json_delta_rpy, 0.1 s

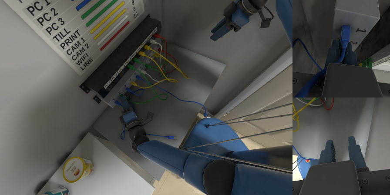R 386 -258 1042, 46 14 -87, 31 -95 1, 28. L 608 155 900, 85 -52 0, 0 1 100, 11. Base. Camera 308 269 1464, 34 -29 -90, -81 -57 -13

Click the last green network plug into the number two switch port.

{"left": {"position": {"x": -0.5, "y": 0.2, "z": 0.1}, "grip": 0.22}}
